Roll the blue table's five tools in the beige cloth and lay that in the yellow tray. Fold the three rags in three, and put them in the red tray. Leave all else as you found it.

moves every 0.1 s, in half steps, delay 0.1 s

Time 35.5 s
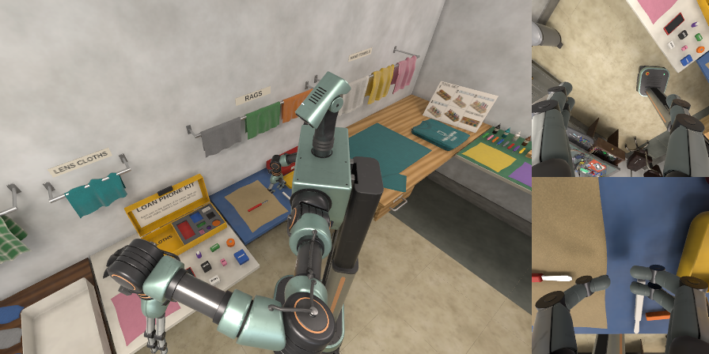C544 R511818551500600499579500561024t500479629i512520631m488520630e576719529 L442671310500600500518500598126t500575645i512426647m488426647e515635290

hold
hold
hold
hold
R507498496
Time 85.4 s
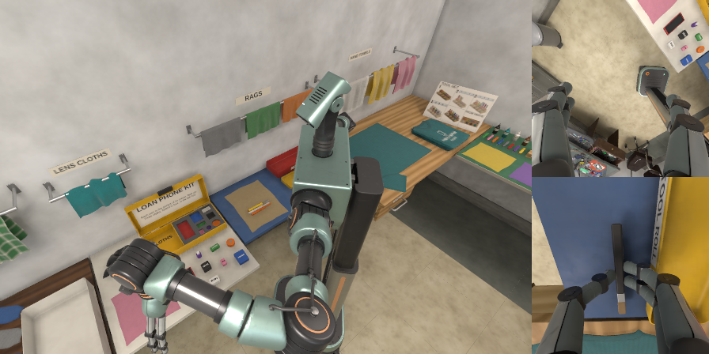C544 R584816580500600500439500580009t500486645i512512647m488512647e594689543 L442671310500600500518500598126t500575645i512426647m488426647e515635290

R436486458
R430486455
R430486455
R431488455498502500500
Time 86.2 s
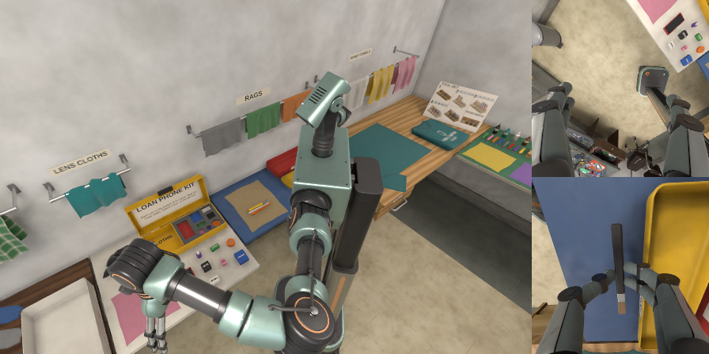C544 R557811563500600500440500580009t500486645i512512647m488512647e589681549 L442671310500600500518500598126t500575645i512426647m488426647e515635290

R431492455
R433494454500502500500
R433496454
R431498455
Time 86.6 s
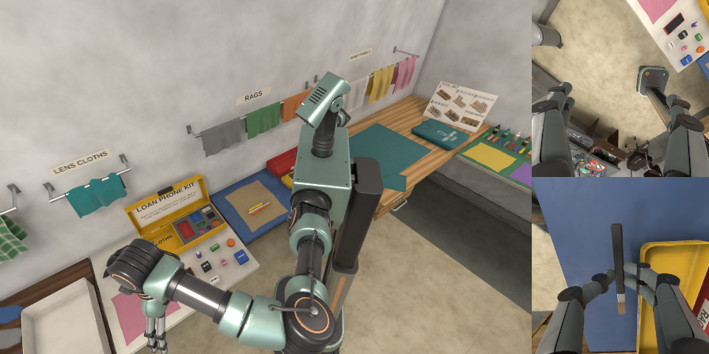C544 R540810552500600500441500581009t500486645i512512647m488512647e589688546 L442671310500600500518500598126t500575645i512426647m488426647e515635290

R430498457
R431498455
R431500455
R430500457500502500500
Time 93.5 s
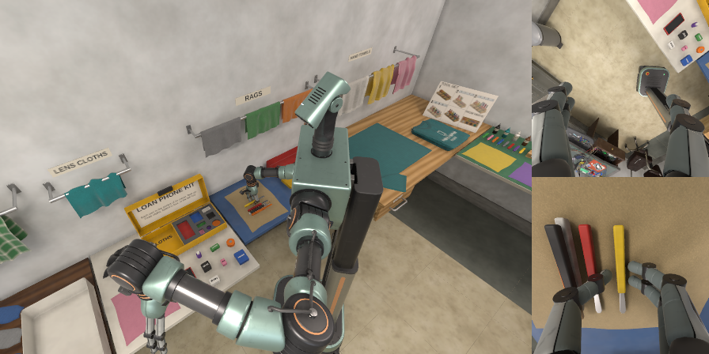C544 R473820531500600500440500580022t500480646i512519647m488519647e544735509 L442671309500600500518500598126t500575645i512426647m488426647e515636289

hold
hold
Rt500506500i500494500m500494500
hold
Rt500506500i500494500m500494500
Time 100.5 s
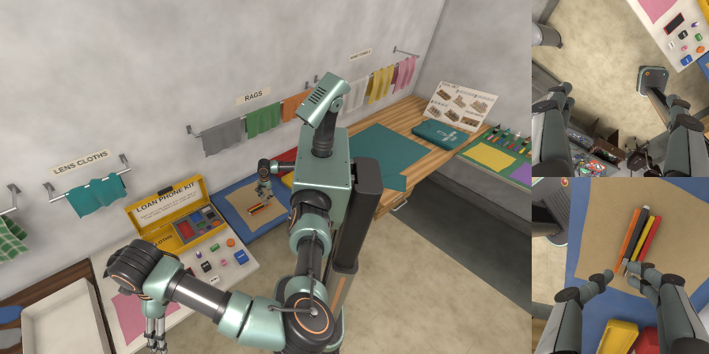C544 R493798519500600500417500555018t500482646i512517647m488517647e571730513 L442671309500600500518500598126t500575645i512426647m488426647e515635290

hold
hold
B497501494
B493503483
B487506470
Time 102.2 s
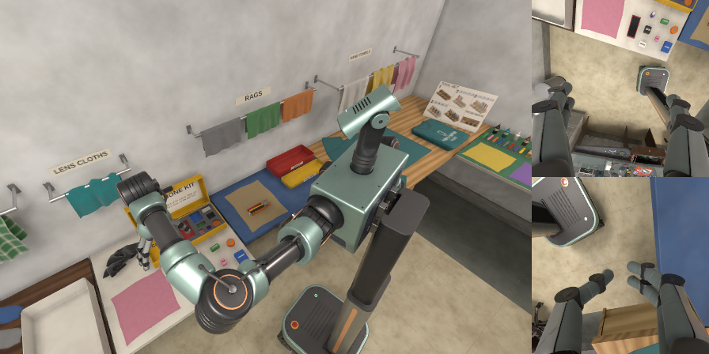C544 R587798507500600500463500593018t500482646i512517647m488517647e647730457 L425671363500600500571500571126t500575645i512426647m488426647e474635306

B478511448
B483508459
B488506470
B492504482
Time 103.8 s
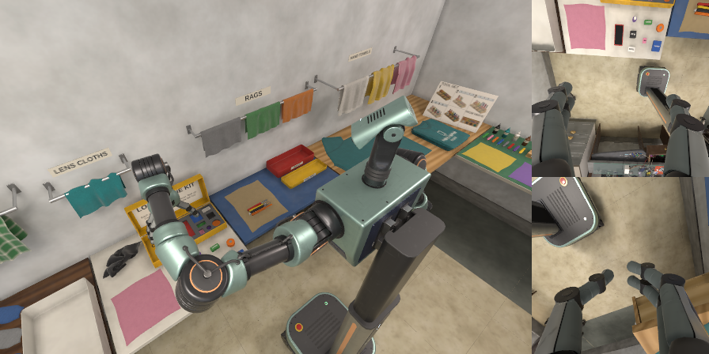C544 R605804496500600500477500597018t500482646i512517647m488517647e659736438 L425677377500600500580500560126t500575645i512426647m488426647e466642312

R502548500e497544497 L503546497e494560499
R501544498e500542498 L503544497e498550500
R502542500e500544500 L503542497e500544500
R504540499e500542500 L504540499e502540500
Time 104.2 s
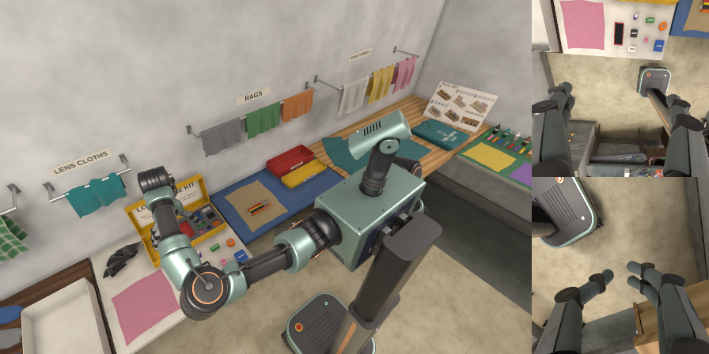C544 R605813496500600500477500597018t500482646i512517647m488517647e658745437 L425686377500600500580500560126t500575645i512426647m488426647e465654312

R504538499e502542501 L504538499e502536500
R502542500e500544500 L504540499e502540500
R502544500e498544500 L504540499e500544500
R502542500e500542500 L504540499e500544500
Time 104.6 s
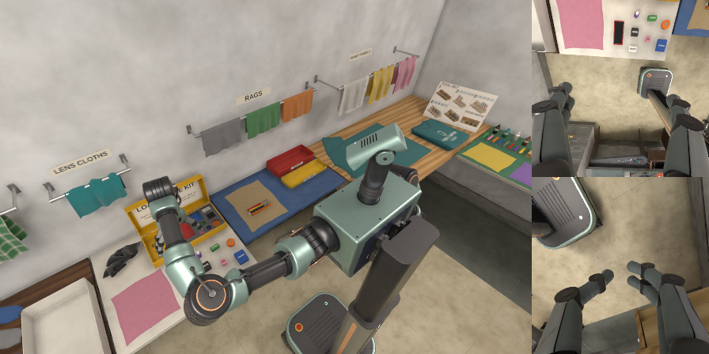C544 R605822496500600500477500597018t500482646i512517647m488517647e658755437 L425695377500600500580500560126t500575645i512426647m488426647e465663312

R502538500e500542500 L504538499e500540500
R502532500e502540501 L503532497e506526501
R502520500e505532503 L503520497e510506500
hold
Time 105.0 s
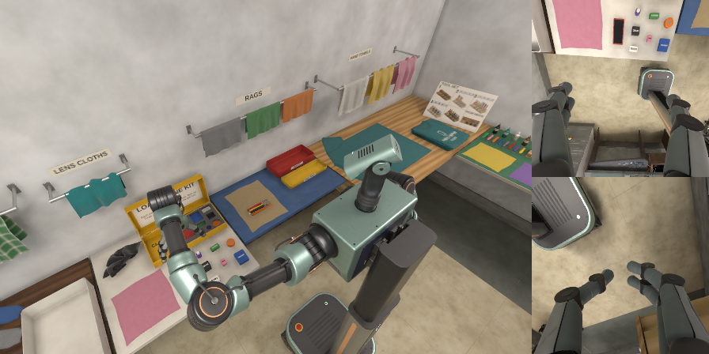C544 R605830496500600500477500597018t500482646i512517647m488517647e659763438 L425703377500600500580500560126t500575645i512426647m488426647e466668312

R502500500
hold
L502500500
hold
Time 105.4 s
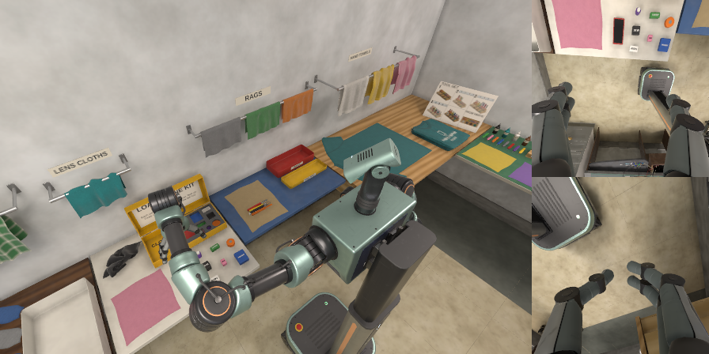C544 R606831496500600500477500597018t500482646i512517647m488517647e659763438 L426703377500600500580500560126t500575645i512426647m488426647e466668312

hold
L504500501
L505504505503500497500
L507510511505498495500
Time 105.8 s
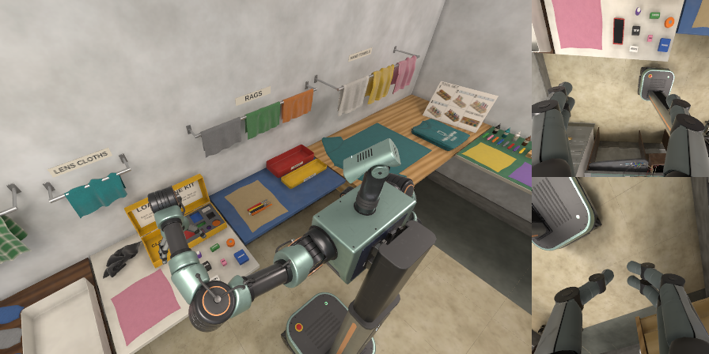C544 R605831496500600500477500597018t500482646i512517647m488517647e659763438 L426704377501600501580499560126t500575645i512426647m488426647e466668312

L510516514506496492500
L513520519508496490500
L516524525511496487500
L520528530513494485500
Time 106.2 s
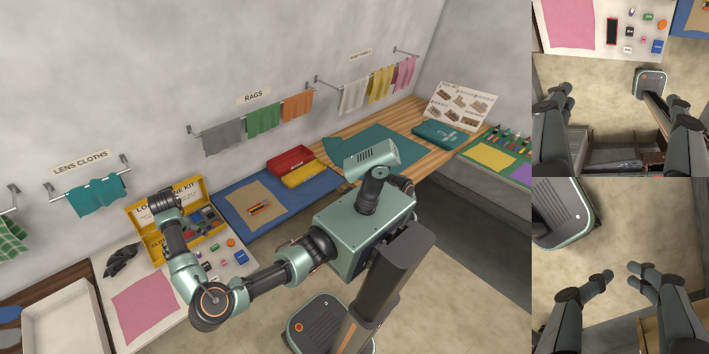C544 R605831496500600500477500597018t500482646i512517647m488517647e659763438 L428708382508599507578489562126t500575645i512426647m488426647e464672313

L523532536514494482500
L526536539516492480500
L529538544517490475500
L534538547518488471500
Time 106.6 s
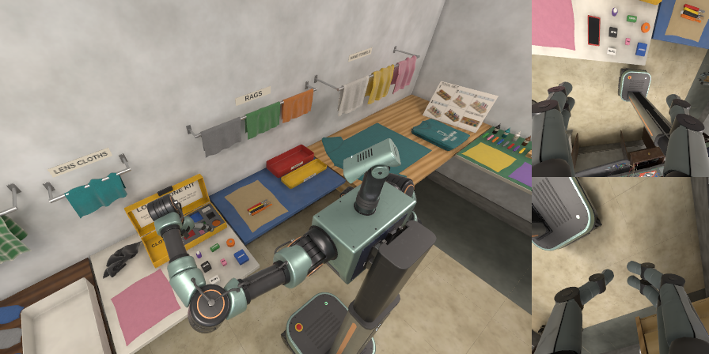C544 R605831496500600500477500597018t500482646i512517647m488517647e659763438 L433716390523596518571471564126t500575645i512426647m488426647e461679314

L539536550519486469500
L544536553520486464500
L546536555520484462500
L549534558518482456500
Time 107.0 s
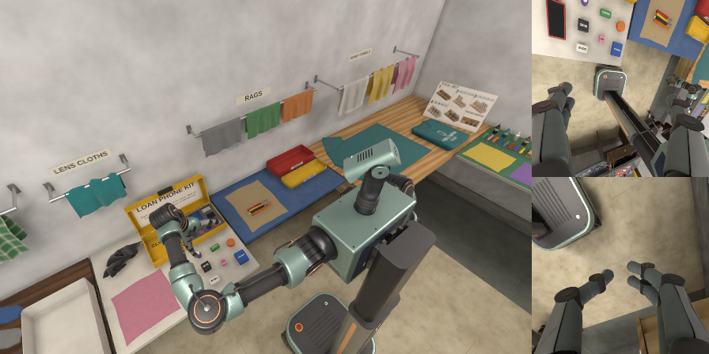C544 R605831496500600500477500597018t500482646i512517647m488517647e659763438 L442724402543584534553446565126t500575645i512426647m488426647e459691316

L551526560517480453500
L554518563518478448500
L557510564519476442500
L555498567517474436500
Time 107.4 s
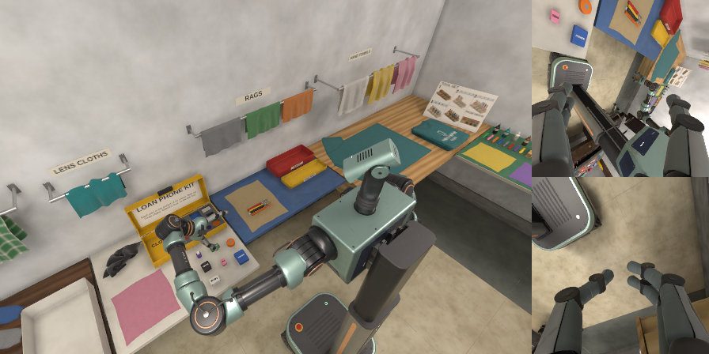C544 R605831496500600500477500597018t500482646i512517647m488517647e659763438 L453728416563558552518424562126t500575645i512426647m488426647e459706319

L552484570517470426500
L542468570517470416500
L529452567516468406500
L509442562515470400500
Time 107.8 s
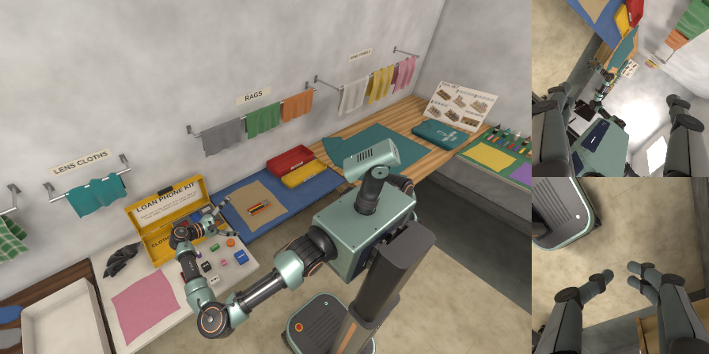C544 R605831496500600500477500597018t500482646i512517647m488517647e659763438 L462721431570509571458425551126t500575645i512426647m488426647e463724323

L488440550510472399500
L468444539508478397500
L452452530507482391500
L438466523506486388500
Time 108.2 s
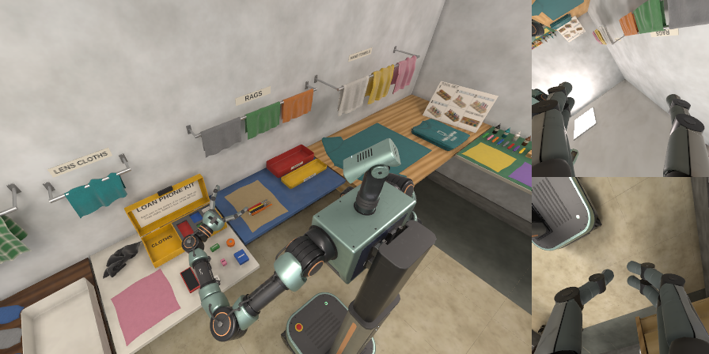C544 R606831496500600500477500597018t500482646i512517647m488517647e659763438 L457709440549464579414467538126t500575645i512426647m488426647e470738326

L428488517503490384500
L423510514502496382500
L425534512502502382500
L429556513504506380500
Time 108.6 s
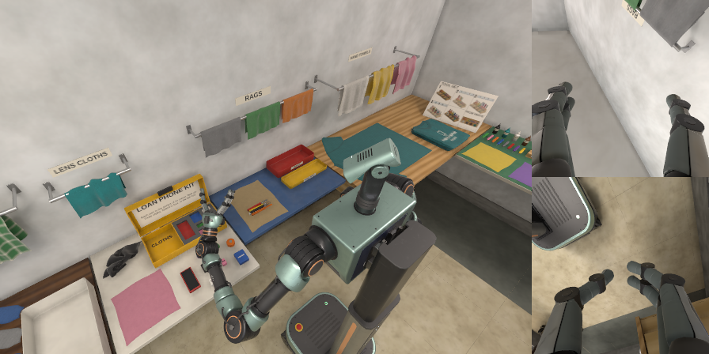C544 R606831496500600500477500597018t500482646i512517647m488517647e659763438 L440708444502440580416542533126t500575645i512426647m488426647e480749328

L439584519502510374500
L457604525503514378500
L477620532502516382500
L497624540496518392500
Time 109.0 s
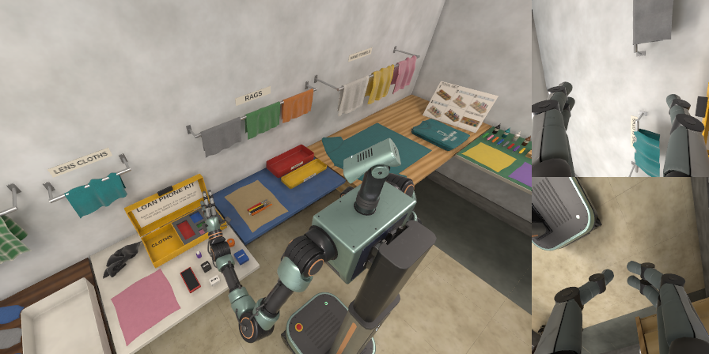C544 R606831496500600500477500597018t500482646i512517647m488517647e659763438 L427731449457461582494591540126t500575645i512426647m488426647e492759333

L516618548491518405500
L527608553487516423500
L535604557481516437500
L537596559473516449500
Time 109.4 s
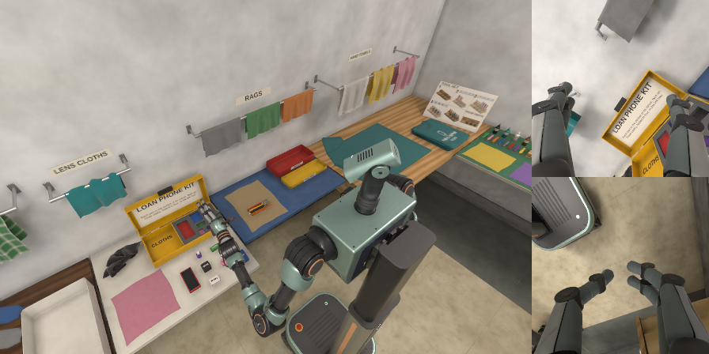C544 R606831496500600500477500597018t500482646i512517647m488517647e659763438 L430753459453492588547582532126t500575645i512426647m488426647e501766342

L536584555468516462500
L534580554464516472500
L530572548462516480500
L530568546459516485500
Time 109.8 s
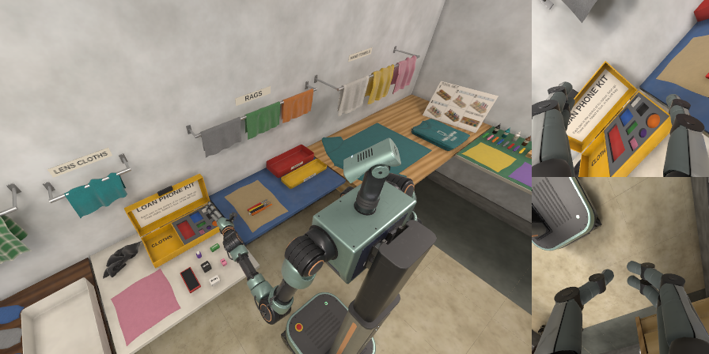C544 R606831496500600500477500597018t500482646i512517647m488517647e659763438 L439774473467527590570571504126t500575645i512426647m488426647e504769355

L528562539458516490500
L528554532459516491500
L529550528457516494500
L530542524459516493500
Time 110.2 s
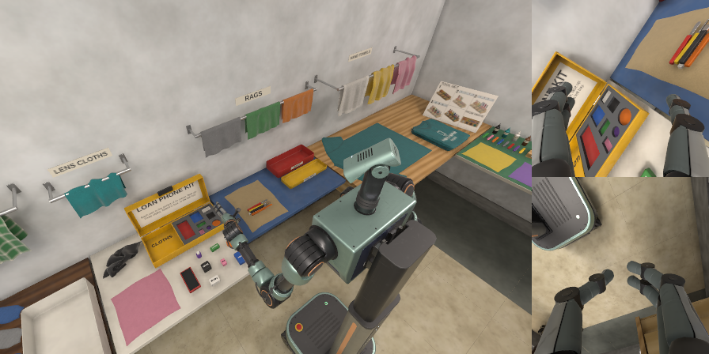C544 R606831496500600500477500597018t500482646i512517647m488517647e659763438 L444785479478551583574565479126t500575645i512426647m488426647e505768370

L533536519461516491500
L534528512463516492500
L535522508463514492500
L536514504463514492500
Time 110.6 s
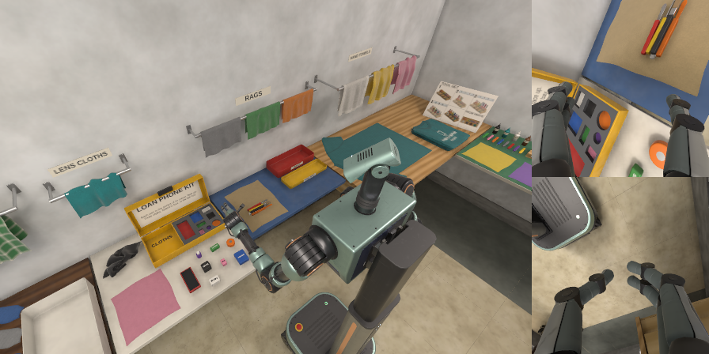C544 R606831496500600500477500597018t500482646i512517647m488517647e659763438 L453794483491576565573549452126t500575645i512426647m488426647e505765383

L537508501465514492500
L537502499467514492500
L534498498471514493500
L534494494471514493500
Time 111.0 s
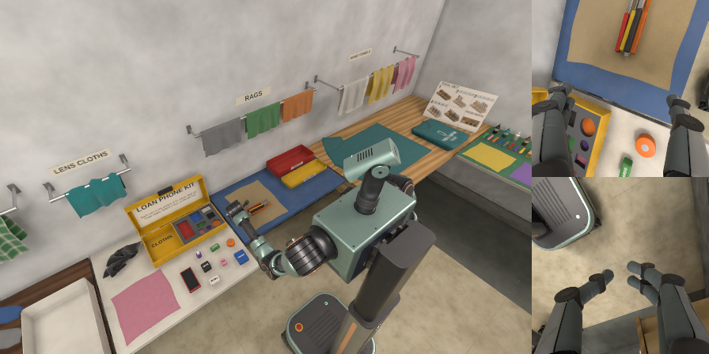C544 R606831496500600500477500597018t500482646i512517647m488517647e659763438 L459796483500588548570534437126t500575645i512426647m488426647e505761393

L533492492474512494500
L529488493476510494500
L527486491478510495500
L525484492480508495500
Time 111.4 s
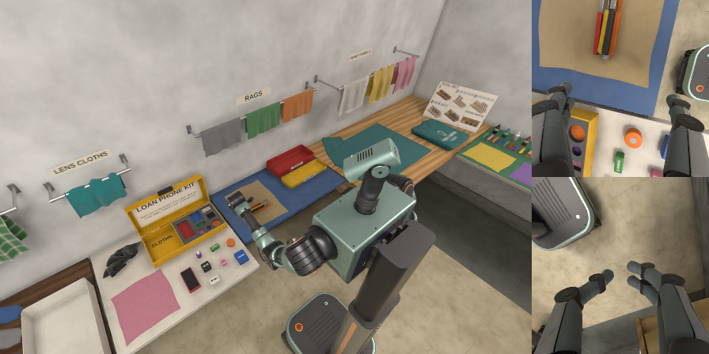C544 R606831496500600500477500597018t500482646i512517647m488517647e659763438 L467794481509595528564517425126t500575645i512426647m488426647e506757401

L522484490483506496500
L520484491483506496500
L517486492485506497500
L515488492489506497500
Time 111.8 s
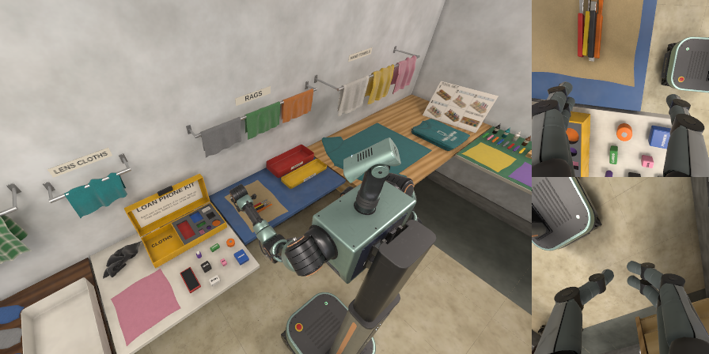C544 R606831496500600500477500597018t500482646i512517647m488517647e659763438 L471791480512598516561505421126t500575645i512426647m488426647e507753406

L513488493491504498500
L509490494493502498500
L505494495496502499500
hold
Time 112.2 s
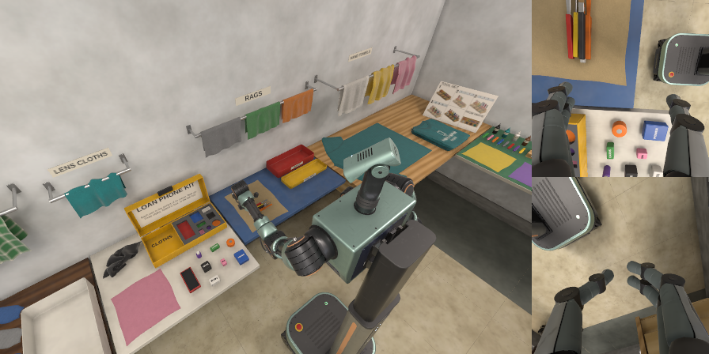C544 R606831496500600500477500597018t500482646i512517647m488517647e659763438 L473790479514598510559500419126t500575645i512426647m488426647e507752408

L501496498
hold
hold
hold
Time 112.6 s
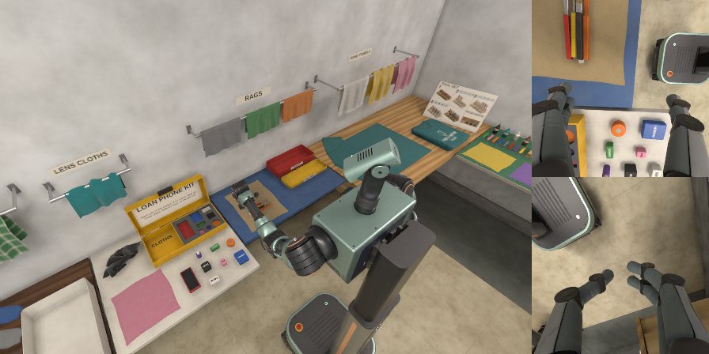C544 R606831496500600500477500597018t500482646i512517647m488517647e659763438 L473789479514598510559500419126t500575645i512426647m488426647e507752408

hold
hold
L499498496
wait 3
R494494499t500494500i500506500m500506500 Lt500493500i500507500m500507500
R486488501500498500500t500488500i500512500m500512500 L500502498t500488500i500512500m500512500
R474480504500496500500 L500504500t500489500i500511500m500511500
R466474506500494500500 L500508500498500500500t500491500i500511500m500511500
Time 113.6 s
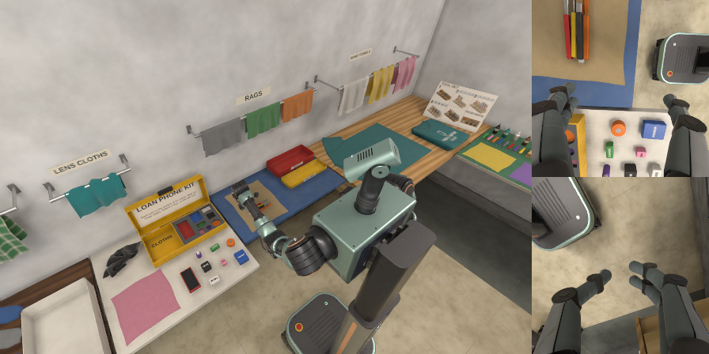C544 R603829497500600499475500597037t500472646i512526647m488526647e656764438 L473790479514599510559500419110t500564646i512437647m488437647e507752408

R457468508502492500500 L499508502t500493500i500511500m500511500
R449466508502492500500 L499510502499500502500t500494500i500511500m500511500
R445466509500492500500 L499512502t500494500i500511500m500511500
R443466510500492500500 L500514502t500494500i500511500m500511500
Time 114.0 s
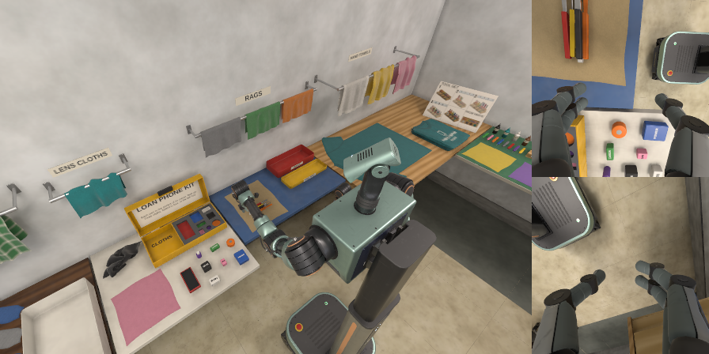C544 R594823499500600500471500596042t500470646i512529647m488529647e645768439 L473792479513599509559500419092t500557646i512448647m488448647e507751409

R441468510500492500500 L501514504t500493500i500511500m500511500
R439472511500492500500 L501512504499500502500t500492500i500511500m500511500
R439476511500492500500 L501512504t500491500i500512500m500512500
R437478511500490500500 L501514504t500491500i500511500m500511500
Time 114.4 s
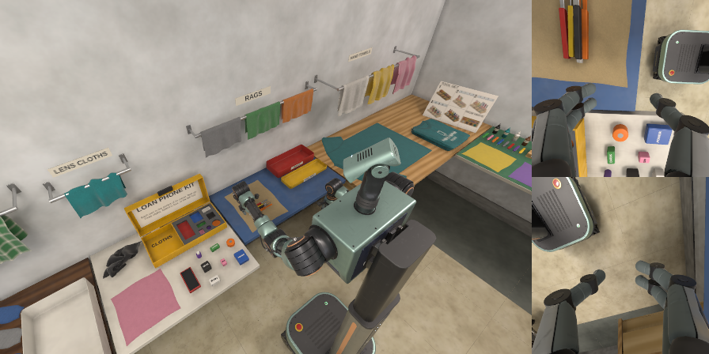C544 R580817502500600500464500593042t500470646i512529647m488529647e629771440 L473796481512599508559499419067t500547646i512463647m488463647e508751409

R439482511500490500500 L501514504499500502500t500491500i500505500m500505500
R437484511500492502500 L501514504t500491500i500504500m500504500
R435484512499494502500 L503512503499500502500t500489500
R436484509499494502500 L502512501t500495499i500507499m500507499
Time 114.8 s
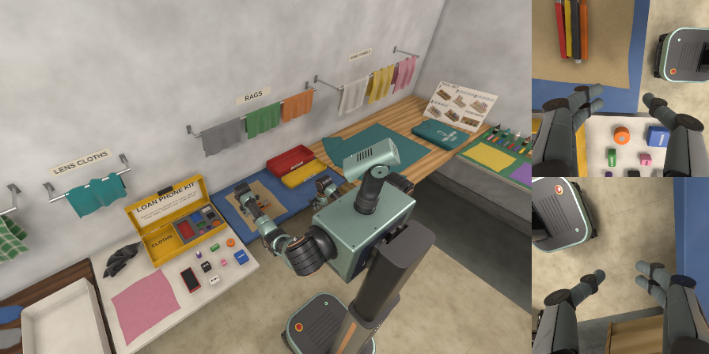C544 R568814504499600499459500591042t500470646i512529647m488529647e614771443 L473799482511599507559499419051t500538646i512469647m488469647e508750410

R436486509499492502500 L503512503499500502500t500497500i500501500m500501500
R436488509500492502500 L501514504t500495499i500503499m500503499
R436488509500492502500 L501512504499500502500t500497500i500498500m500498500
R436488509499494502500 L502512501499500502500
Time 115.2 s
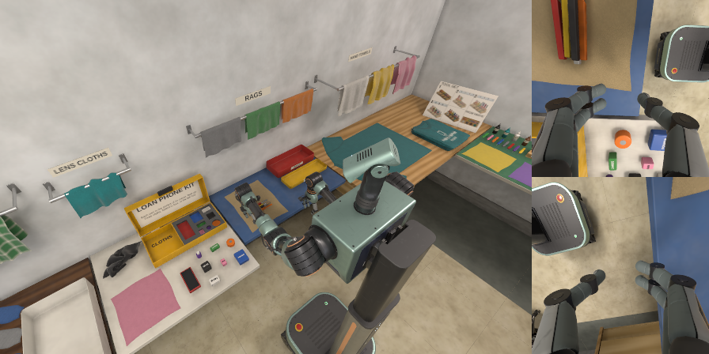C544 R554811507498600498454500589042t500470646i512529647m488529647e601768445 L473802483509599506559499419041t500531645i512473646m488473646e508750411

R434488510499494504500 L503512503
R437490511499492504500 L503514503499500502500
R437492511499492504500 L503514503499500504500
R437492513499492502500 L503516505
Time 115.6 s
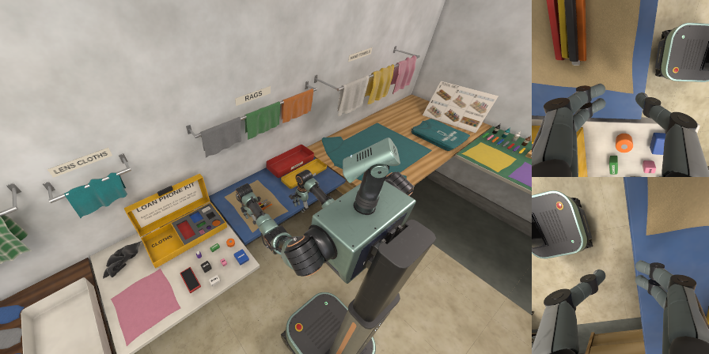C544 R540810509496600497449501586042t500470646i512529647m488529647e591763450 L473805484508600505559499419042t500530646i512471647m488471647e509749412

R437494513500492502500 L503518503499500502500
R436498516502492501500 L503518505497500503500
R438506517502494500500 L503520503497500505500
R441514518503494497500 L503522503497500505500
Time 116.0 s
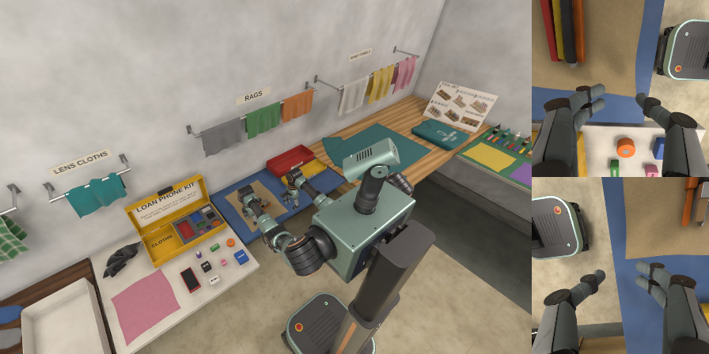C544 R527809512495600497445500583042t500470646i512529647m488529647e581756456 L474810485505600503559499419042t500530646i512471647m488471647e509747413

R450518516503494497500 L503520503497500505500
R462518511503496497500 L503514503
R473516509 L502512500499500502500
R485510506502498500500 L501506498499500502500
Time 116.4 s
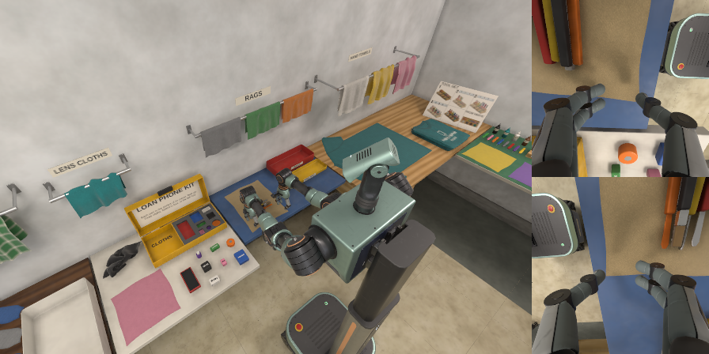C544 R517814516498600498442501581042t500470646i512529647m488529647e575748462 L474814486503600501559499419042t500530646i512471647m488471647e508746415

R495504503 L502502500
hold
R501498498
hold
